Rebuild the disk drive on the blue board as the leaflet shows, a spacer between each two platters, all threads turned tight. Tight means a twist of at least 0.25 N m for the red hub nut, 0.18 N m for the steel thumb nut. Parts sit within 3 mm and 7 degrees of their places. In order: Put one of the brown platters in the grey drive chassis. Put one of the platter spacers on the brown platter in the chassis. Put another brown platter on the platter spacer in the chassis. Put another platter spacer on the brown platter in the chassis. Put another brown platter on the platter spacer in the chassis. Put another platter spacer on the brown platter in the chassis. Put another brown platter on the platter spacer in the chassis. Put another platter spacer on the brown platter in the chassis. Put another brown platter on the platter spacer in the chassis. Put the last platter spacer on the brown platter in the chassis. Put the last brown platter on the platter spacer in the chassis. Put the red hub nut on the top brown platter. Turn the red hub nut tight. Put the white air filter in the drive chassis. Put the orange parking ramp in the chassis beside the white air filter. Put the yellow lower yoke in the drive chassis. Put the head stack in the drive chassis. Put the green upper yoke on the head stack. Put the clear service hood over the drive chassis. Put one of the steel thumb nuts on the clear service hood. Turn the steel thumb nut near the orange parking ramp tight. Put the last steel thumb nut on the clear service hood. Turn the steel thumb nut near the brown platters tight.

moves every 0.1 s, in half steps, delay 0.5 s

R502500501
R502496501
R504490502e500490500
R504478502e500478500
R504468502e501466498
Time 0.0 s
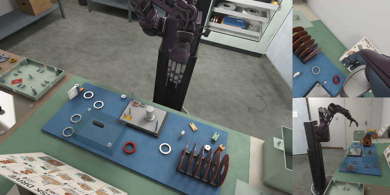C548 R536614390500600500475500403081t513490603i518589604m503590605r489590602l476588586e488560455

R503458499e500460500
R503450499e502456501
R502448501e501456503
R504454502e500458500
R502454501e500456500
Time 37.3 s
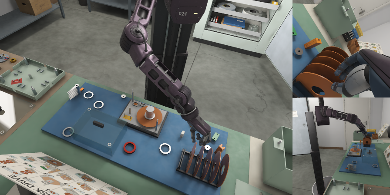C548 R556658342495594465593492464013t513526605i520552605m505552605r492534555l482533550e492588403

R499516497
hold
hold
Rt500507500i500495500m500494500
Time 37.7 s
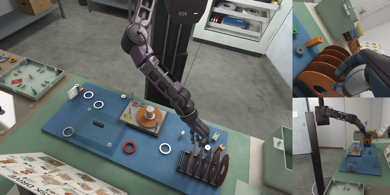C548 R555662341495594465593492464013t513526605i520552605m505552606r492534555l482533550e493590403

hold
Rt500507500i500495500m500494500
Rt500506500i500494500m500494500
Ri500495500
Rt501506498i499498499m500497498
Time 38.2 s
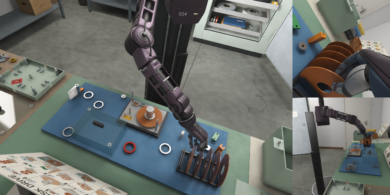C548 R555666340495594465593492464013t513526605i520552605m505552606r492534555l482533550e496591403

R501500503t502516493i498495497m499494496r500500498l501500498
Rt503524488i498491495m499490493
Rt503524487i498489494m499489493r500500497
R503492504i498488495m499487493l501500498
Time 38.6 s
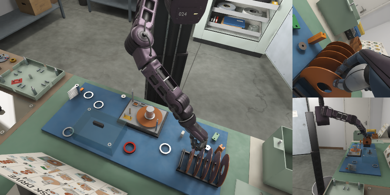C548 R555666340495594465593492464000t513533605i520546606m505546606r492534555l482533550e496591403

R503466504t503523489r500500498
R501438503499498502500r500500498l500500498
R495426511493492506500r500500498l500500498
R489434523489484510500
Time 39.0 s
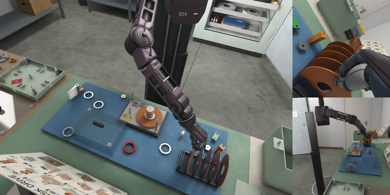C548 R555666340495594465593492464000t513536604i520545605m505545606r492534554l482533548e496591403

R483452532484476515500t503524488i496490495m499488493r500500498l500500498
R479470539479468517500
R475484548474462521500
R470490554470456526500
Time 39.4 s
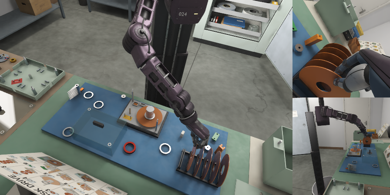C548 R555662340495594465593492465000t513535604i522544605m505545605r492534552l483533547e493587403

R466494557467454527500r500501499l500501499
R464498556467454527500
R464502556468454529500
R464504556468454529500
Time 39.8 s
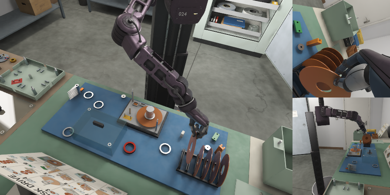C548 R552650344493589456597496477000t513535604i521544605m504544605r492533549l482533545e484580404

R464504558467454531500t502524488i496489495r500501499l500501500
R461504559469456532500
R458504560469458536500
R456504563469462538500
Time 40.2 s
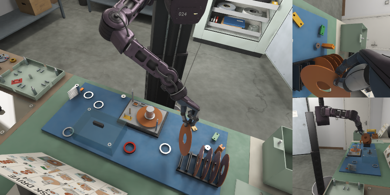C548 R544647355497574433598515511000t513535604i521544605m502544605r492534548l482534543e472579409

R456504565468464540500
R454504569467466542500
R453504571468472544500e462514542
R451504574466476548500e460524547
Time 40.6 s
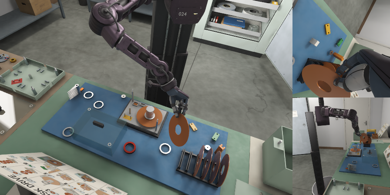C548 R537648365505559419587537533000t513535604i520545605m502544605r492535547l482535543e463577414

R449506575467480551500e468536549
R450508573468482549500t501524488r499501500e472538549
R454516569469486547500e478546547
R457526562471488542500e486550544
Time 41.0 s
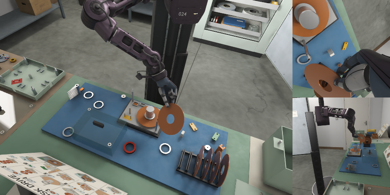C548 R527648379517540410558570542000t512535604i519545605m502543605r492535547l482535543e455575421

R468546549476490531500e492554540
R480562533483492521500e501554529
R491568518492496512500
R497558505
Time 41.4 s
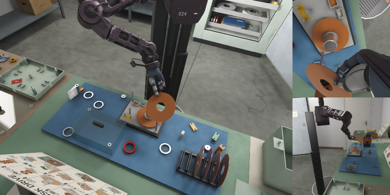C548 R516649394520524405523593529000t512535604i519545605m502543605r492535547l482535543e448582431

R502534501
Rt500524488
R502502501
hold
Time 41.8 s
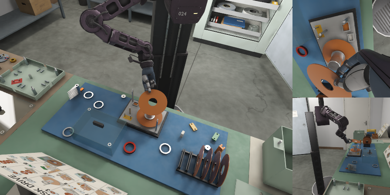C548 R509657404524513404499599513000t512535604i519545605m502543605r491536547l481535543e447593439

R502500501499500502500
R500504500500498509500
R498510499499496515500
R498510499
